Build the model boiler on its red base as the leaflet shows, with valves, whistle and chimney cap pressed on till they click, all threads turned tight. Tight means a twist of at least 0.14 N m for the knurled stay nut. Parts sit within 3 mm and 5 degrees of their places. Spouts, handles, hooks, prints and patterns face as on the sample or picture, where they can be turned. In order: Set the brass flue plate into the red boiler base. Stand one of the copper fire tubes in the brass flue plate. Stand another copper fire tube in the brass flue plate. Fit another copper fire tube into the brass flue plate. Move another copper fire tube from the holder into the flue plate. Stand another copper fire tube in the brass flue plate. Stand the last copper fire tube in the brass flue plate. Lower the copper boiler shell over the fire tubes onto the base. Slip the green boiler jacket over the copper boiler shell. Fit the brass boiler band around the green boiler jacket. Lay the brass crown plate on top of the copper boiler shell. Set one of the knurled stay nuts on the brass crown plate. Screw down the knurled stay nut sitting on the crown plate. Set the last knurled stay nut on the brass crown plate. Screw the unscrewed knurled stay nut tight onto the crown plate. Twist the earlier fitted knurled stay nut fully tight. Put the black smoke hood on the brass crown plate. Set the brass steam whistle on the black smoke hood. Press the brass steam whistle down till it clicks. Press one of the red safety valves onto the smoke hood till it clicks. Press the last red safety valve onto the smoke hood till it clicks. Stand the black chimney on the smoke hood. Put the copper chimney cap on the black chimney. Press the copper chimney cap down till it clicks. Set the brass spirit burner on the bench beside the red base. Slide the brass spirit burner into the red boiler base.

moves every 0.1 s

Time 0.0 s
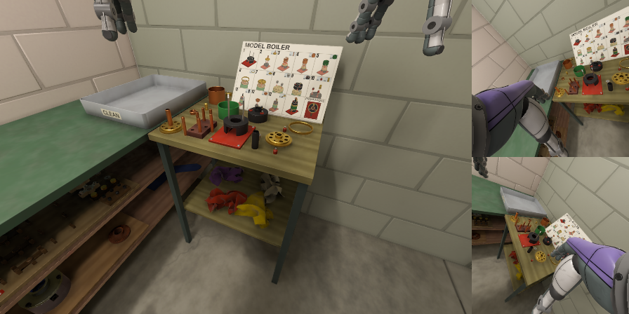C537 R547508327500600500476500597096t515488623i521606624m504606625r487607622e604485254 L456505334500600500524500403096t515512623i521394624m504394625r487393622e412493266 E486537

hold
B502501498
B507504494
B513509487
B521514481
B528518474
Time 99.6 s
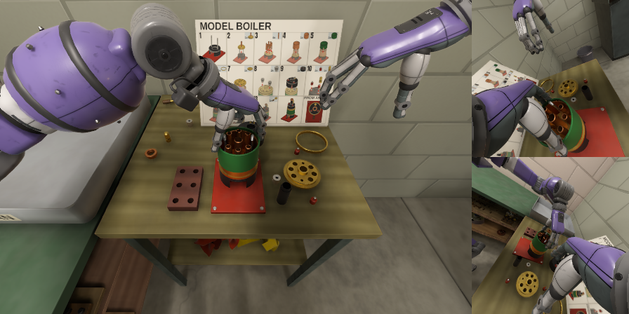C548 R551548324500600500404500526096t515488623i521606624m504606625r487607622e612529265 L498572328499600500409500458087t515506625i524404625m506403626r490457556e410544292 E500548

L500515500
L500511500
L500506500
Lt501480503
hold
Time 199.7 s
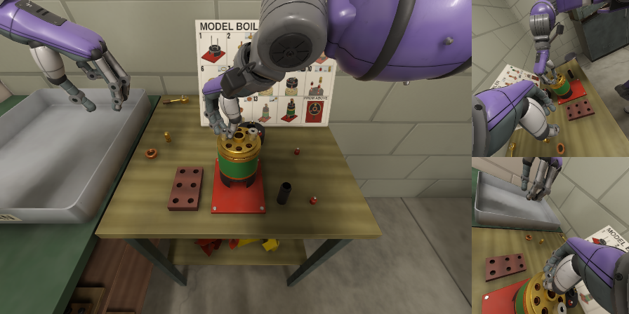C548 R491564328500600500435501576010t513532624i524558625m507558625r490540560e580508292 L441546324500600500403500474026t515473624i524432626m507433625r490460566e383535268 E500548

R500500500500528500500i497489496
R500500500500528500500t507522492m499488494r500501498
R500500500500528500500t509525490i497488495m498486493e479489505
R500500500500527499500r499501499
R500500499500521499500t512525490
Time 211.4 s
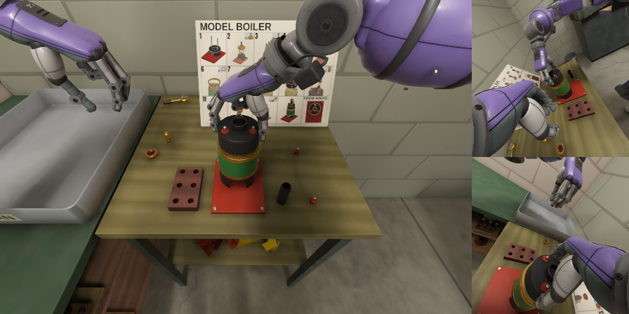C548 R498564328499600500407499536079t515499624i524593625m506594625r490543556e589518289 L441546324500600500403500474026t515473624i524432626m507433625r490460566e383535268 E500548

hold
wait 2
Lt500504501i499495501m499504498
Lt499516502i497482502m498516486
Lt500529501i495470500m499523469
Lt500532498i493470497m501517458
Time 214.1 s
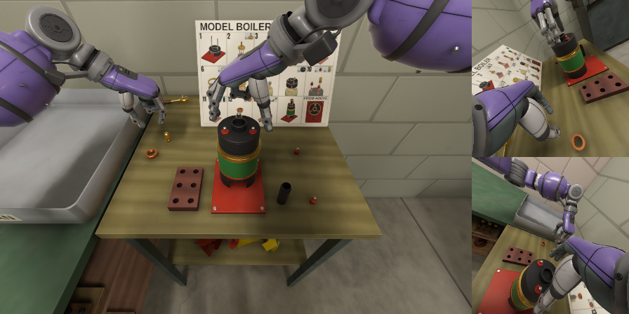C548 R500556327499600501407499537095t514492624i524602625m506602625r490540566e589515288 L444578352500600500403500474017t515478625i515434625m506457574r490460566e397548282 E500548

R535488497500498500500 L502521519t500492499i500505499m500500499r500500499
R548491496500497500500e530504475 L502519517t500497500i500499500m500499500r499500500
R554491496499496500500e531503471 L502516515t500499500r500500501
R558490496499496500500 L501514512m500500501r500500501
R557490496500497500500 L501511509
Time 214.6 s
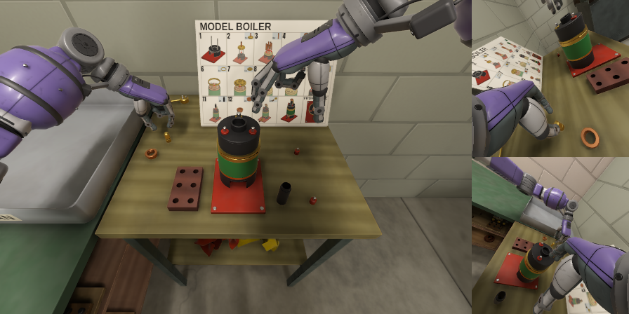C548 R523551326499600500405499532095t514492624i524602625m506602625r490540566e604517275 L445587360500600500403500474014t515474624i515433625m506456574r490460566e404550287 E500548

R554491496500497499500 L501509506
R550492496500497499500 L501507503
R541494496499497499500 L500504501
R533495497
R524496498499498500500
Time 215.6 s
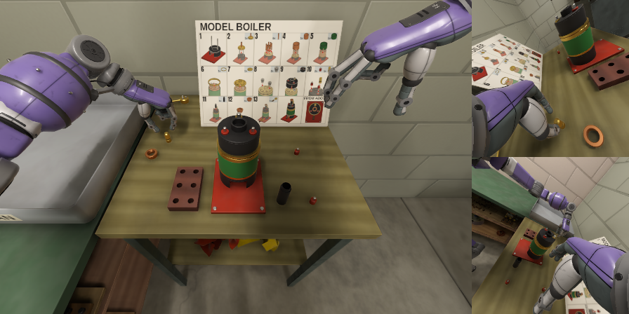C548 R551546323500600500404500526095t514492624i524602625m506602625r490540566e613520261 L445590362500600500403500474014t515474624i515433625m506457575r490460566e406551288 E500548

hold
hold
L500506500
L499513500
L499518500e500504499
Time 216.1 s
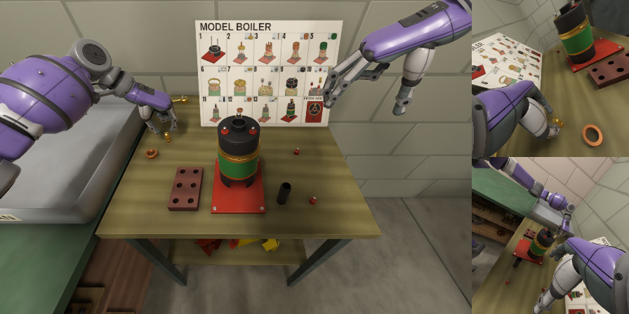C548 R550546323500600500404500526095t514492624i524602625m506602625r490540566e613520262 L445593362500600500403500474014t515474624i515433625m506457575r490460566e406552288 E500548

L500517500
L500515500
L500512500
hold
Lt500497500i500503500
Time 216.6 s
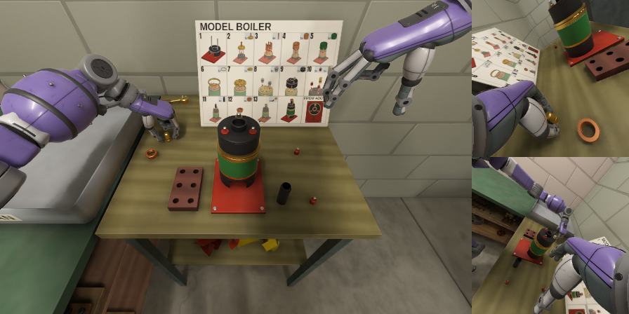C548 R550546323500600500404500526095t514492624i524602625m506602625r490540566e613520262 L445599362500600500403500474014t515474624i515433625m506457575r490460566e407554287 E500548

Lt500494500i500505500
L500500500500501500500i500505500
Lt500495500i500505500
Lt499496500i500505500
Lt500496500i501506500
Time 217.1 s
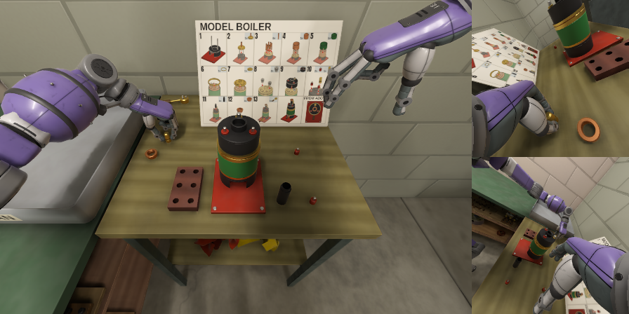C548 R550546323500600500404500526095t514492624i524602625m506602625r490540566e613520262 L445599362500600500403500475004t515467625i515439626m506457574r490460566e407554287 E500548

Lt500498499i500503499
Lt501492497i501508497m500500498r500500498
Lt502487495i502512495m500500497r500500497
L501499500t501485495i502513495m500500497r500500497
L503493499m500500497r500500497
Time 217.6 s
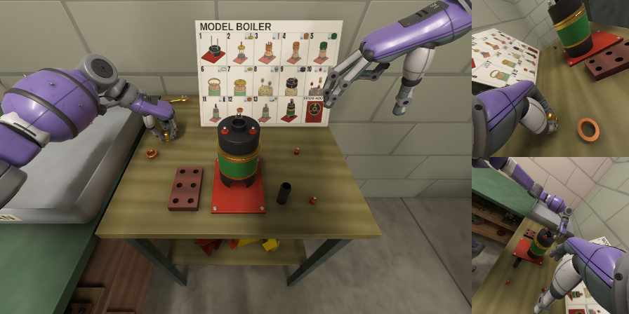C548 R550546323500600500404500526095t514492624i524602625m506602625r490540566e613520262 L445599362500600500403500475002t515466624i516441625m506456572r490460564e407554287 E500548

L507485497t501486496m500500497r500500497
L517476492t502486496m500500497r500500497
L527471486m500500497r500500497
L534468483
L537466482m500500497r500499497
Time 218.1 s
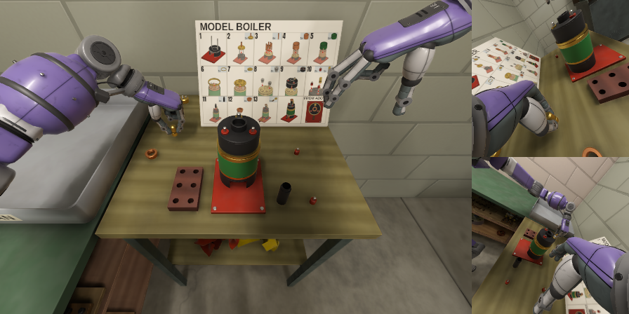C548 R550546323500600500404500526095t514492624i524602625m506602625r490540566e613520262 L455588357500600500403500475002t515466624i516441625m506456568r490460559e405551287 E500548

L538465481
L538465481m500500497e502487506
L537466482m500500497r500499499
L538465482
L539465481
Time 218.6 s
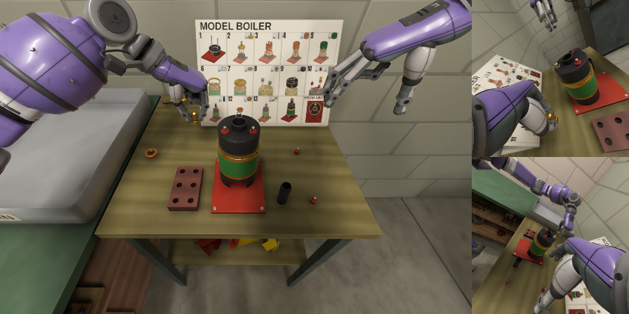C548 R550546323500600500404500526095t514492624i524602625m506602625r490540566e613520262 L474569347500600500403500475002t515466624i516441625m506456563r490458556e407545290 E500548

L537466482
L535467483500499500500
L533470484
L529473485
L524479488
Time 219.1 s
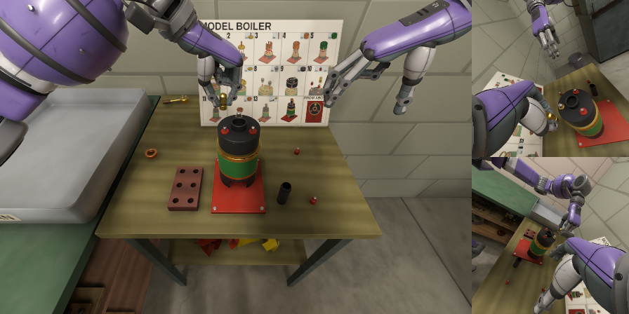C548 R550546323500600500404500526095t514492624i524602625m506602625r490540566e613520262 L491553339499600500403500474002t515466624i516441625m506456563r490458556e415538296 E500548

L519488491
L515498493
L509506496
L504509498
L500507499
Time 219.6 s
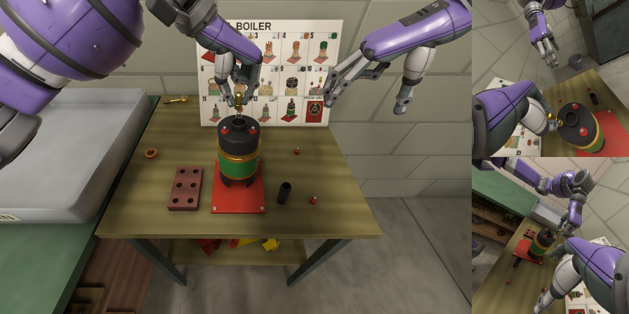C548 R550546323500600500404500526095t514492624i524602625m506602625r490540566e613520262 L498552335500600500403500474002t515466624i516441625m506456563r490458556e418538297 E500548

L500503500
hold
hold
hold
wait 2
L499500500500500499500
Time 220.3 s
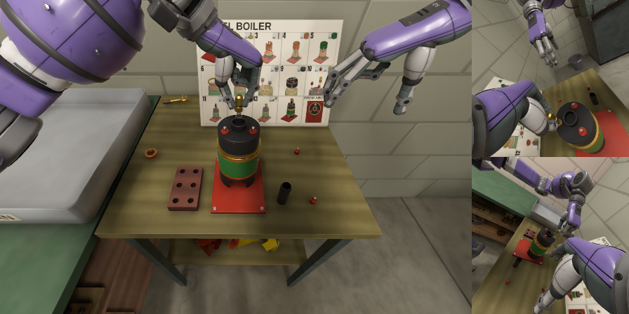C548 R550546323500600500404500526095t514492624i524602625m506602625r490540566e613520262 L498553335500600500403500474002t515466624i516441625m506456563r490458556e418538297 E500548

L499500500500500497500e494501497
L499501499500500496500
L500503499
L500504500
L500504500
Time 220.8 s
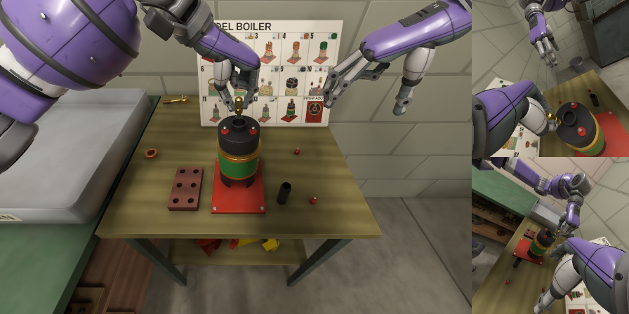C548 R550546323500600500404500526095t514492624i524602625m506602625r490540566e613520262 L498554335504600500403504474002t515466624i516441625m506456563r490458556e416539296 E500548

L500505500
L500505500
L500505500
L500505500
L500504500
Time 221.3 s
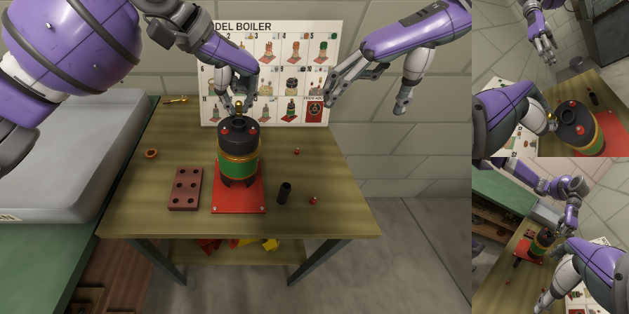C548 R550546323500600500404500526095t514492624i524602625m506602625r490540566e613520262 L498557335504600500403504474002t515465624i516441625m506456563r490458556e416541296 E500548

L500500500
hold
hold
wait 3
Lt502487496i502512496m500499500r500499499
Lt501494498i501506498
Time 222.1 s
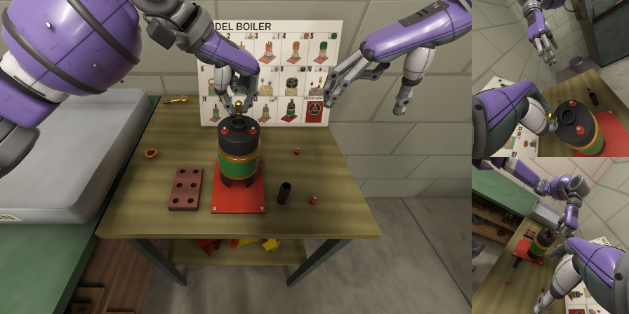C548 R550546323500600500404500526095t514492624i524602625m506602625r490540566e613520262 L498556335504600500403504474002t515465624i516441625m507456563r490457556e416541296 E500548

Lt500501500i500499500m500501500r500501500
Lm500501500r500501501
Lt500501500i500499500
Lt500502500i500498500
Lt500503500i499497500
Lt500503500
Li500498500m500501503r500501503
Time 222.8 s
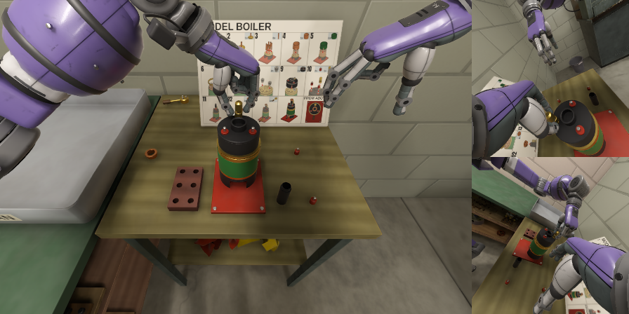C548 R550546323500600500404500526095t514492624i524602625m506602625r490540566e613520262 L498557335504600500403504474009t515470624i515436625m507456563r490458557e416541296 E500548

Lt500502500m500500506r500501505
Li500499500m500500505r500502506
L500496500m500500503r500501506
L500490500m500500502
L500483500m500500502
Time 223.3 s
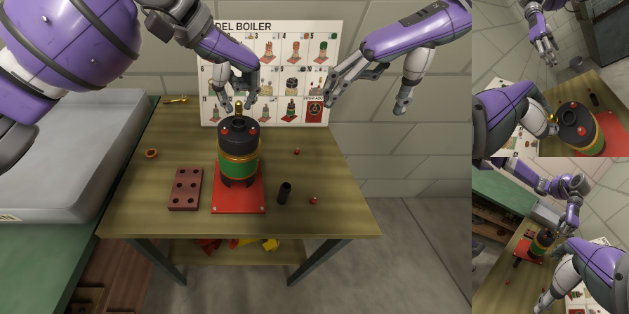C548 R550546323500600500404500526095t514492624i524602625m506602625r490540566e613520262 L498554335504600500403504474011t515472624i515435625m507457569r490460565e416540296 E500548

L500480500500500501500m500500502r500500501
L497483499500500502500m500500502
L493489498500500502500m500500502
L489495498500500502500m500500502
L489498498m499500502
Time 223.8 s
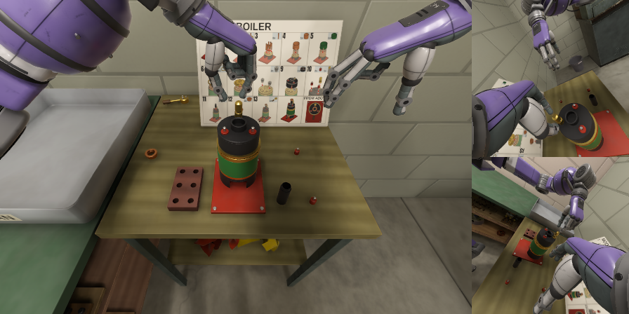C548 R550546323500600500404500526095t514492624i524602625m506602625r490540566e613520262 L495548335501600500403501474011t515472624i515435625m507457572r490460566e416536297 E500548

L493501498499500501500
L497503499m500499502
L500504500
L500504500
L500504500
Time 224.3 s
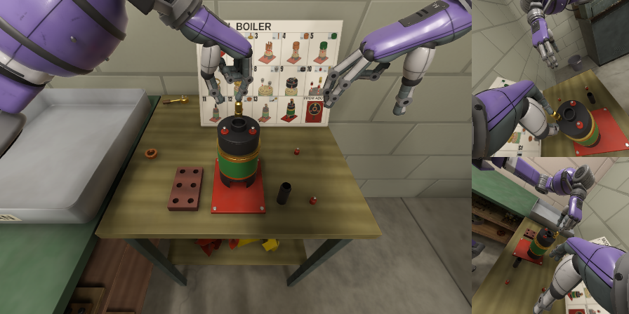C548 R550546323500600500404500526095t514492624i524602625m506602625r490540566e613520262 L494549334500600499403500474011t515472624i515435625m507457574r490460566e415536296 E500548

L499504500
L499505500
L499506500
L499508500
L499509500
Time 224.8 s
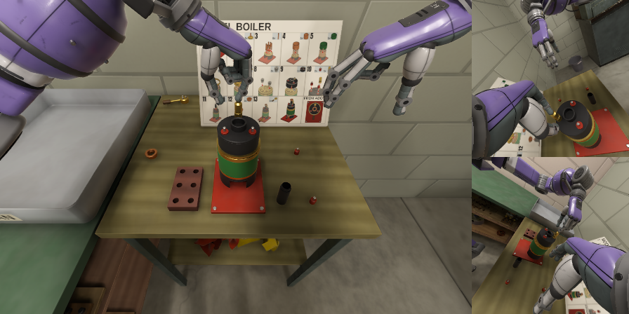C548 R550546323500600500404500526095t514492624i524602625m506602625r490540566e613520262 L494549334502600500403502474010t515472624i515436625m507456574r490460566e415537296 E500548

L498511500i499498500
L498512501i499498501
L498513501
L498514500
L498515500i499498501
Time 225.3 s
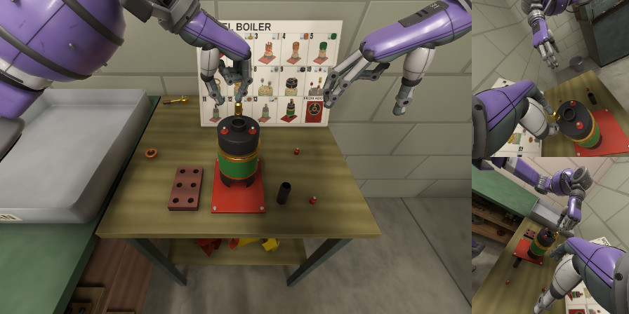C548 R550546323500600500404500526095t514492624i524602625m506602625r490540566e613520262 L494550334503600501403503474011t515472624i515435625m507456574r490460566e414538296 E500548

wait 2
Li499497501
Ri498501500m500492500
Rt501498499i496502499m499466491
Rt500497499i493503499m499448469
Rt500496499i493503499m500456454 Li499497502
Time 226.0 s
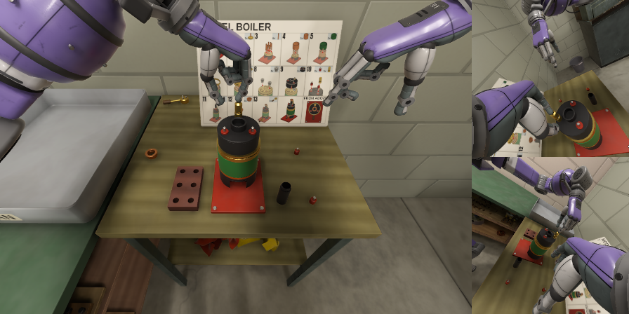C548 R550546323500600500404500526075t515490623i518605624m505555604r490540566e613520262 L494550334503600501403503474011t515472624i515435625m507456574r490460566e414538296 E500548

Rm501481464
Rm501495481
Li500496501
Rm500499497
R500501502t500503501i500497501 L498514500i500495501
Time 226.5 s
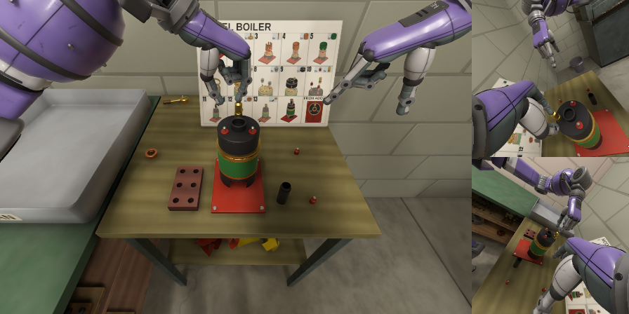C548 R550546323500600500404500526071t515488623i515604624m506544575r490540566e613520262 L494550334503600501403503474011t515472624i515435625m507456574r490460566e414538296 E500548

R499503503t500509501i500491501 L498507500
R499507505t500511501i500488501 L496501500
R498511507t500511500i500491499 L488498498
R497514508500501500500t500512500i500495498 L478496496
R496516509t500513500i500494499 L464496493i500501499
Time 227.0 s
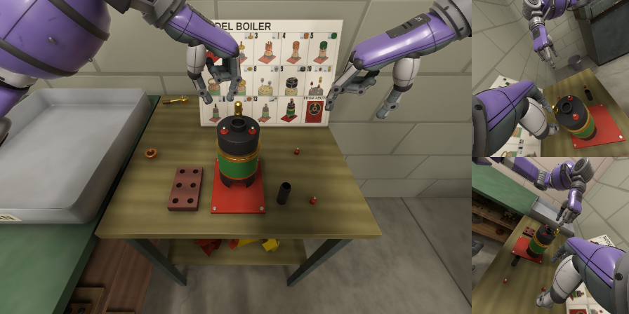C548 R549551326500600500404500527046t515505624i515589625m506544575r490540566e613521263 L487548333501600500403501474013t515472624i515431627m507456575r490460566e411537294 E500548

R496520510500502500500t500513500i500489500 L456497491i500503499e468499480
R495523512t500512500i500487500 L450498490i500503499
R494525513500501500500t500510500i500488500 L449497490
R494526514500501500500t500509500i500488500 L448498490
R495526514t500508500i500489500 L450498490
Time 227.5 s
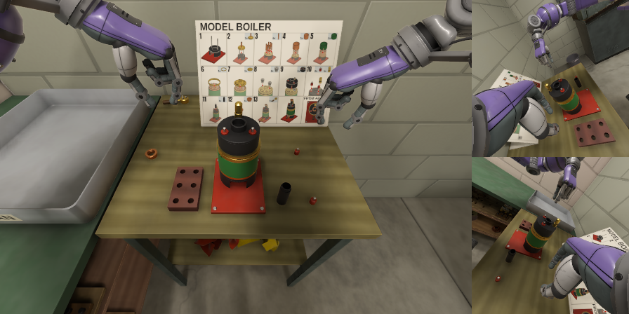C548 R547563332500600500404500529019t515522624i515570625m506544574r490540566e611525267 L461547328501600500403501474011t515472624i515434625m507456574r490460566e395538282 E500548

R495525514500502500500t500509500i500490500 L454498491
R495525514t501503500i500495500 L459498492
R495526514501502500500t500504500i500497500e494505509 L465498493
R495527514t500502499i500497499 L472499494
R495525514501502500500t501509498i501491498m500500498r500500499 L480499496
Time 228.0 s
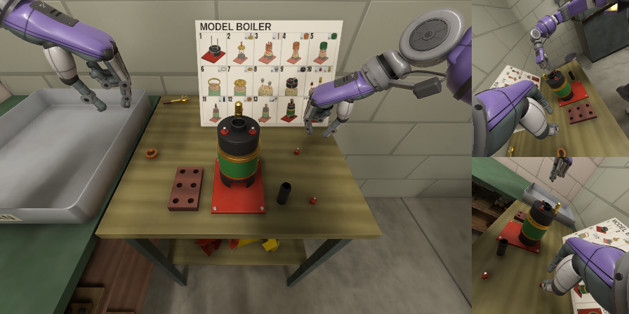C548 R544576340500600500405500532007t515530624i516561625m506544574r490540566e608528272 L443546324501600500403500474011t515472624i515434625m507456574r490460566e385538271 E500548

R494524513t500501500i500499500m501500500r500500501 L487500498
R495522512500501500500t501507498i501494498m500500499r500500499 L493500499
R496520511500501500500t499498501i499505501m500500501r500500501
R496519510 L500500500
R497517509500501500500
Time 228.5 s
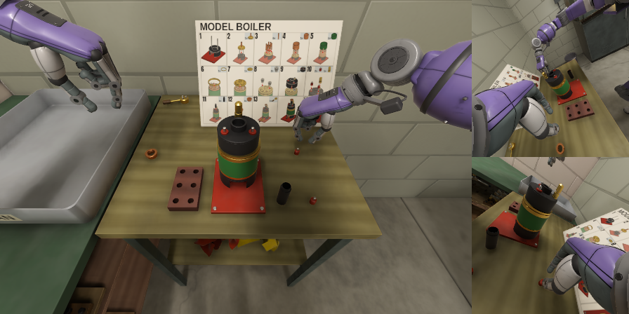C548 R542587345500600500406500533005t515532624i515561625m506544574r490540566e604533277 L440546324500600499403500474011t515472624i515434625m507456574r490460566e383537269 E500548

R497515508
R497512506500501500500
R498510505
R498509504
R499507503
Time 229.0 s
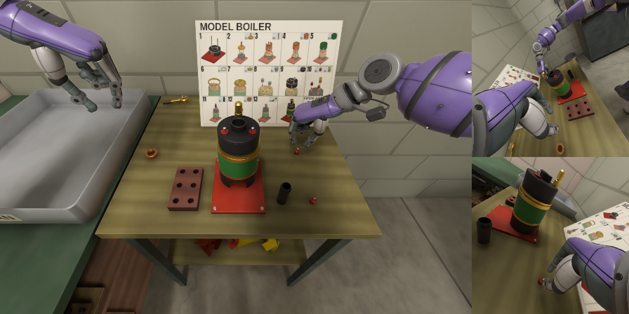C548 R541592348500600500406500534007t515531624i515562625m506544574r490540566e601536279 L440546324500600499403500474011t515472624i515434625m507456574r490460566e384537269 E500548

R500505501
hold
hold
R500500500
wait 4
R500506500e500498500
R500511500 Le498496498
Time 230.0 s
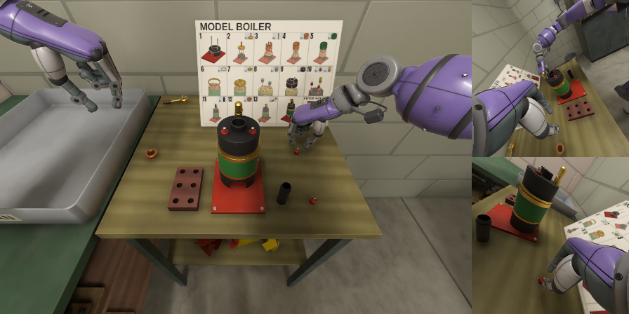C548 R541594348500600500406500534007t515531624i515562625m506544574r490540566e601536280 L440546324500600499403500474011t515472624i515434625m507456574r490460566e384537269 E500548

R500513500
R500511500
R501506501501500499500
Rt500503500i500498500
R500500500500501500500t500505500i500496500
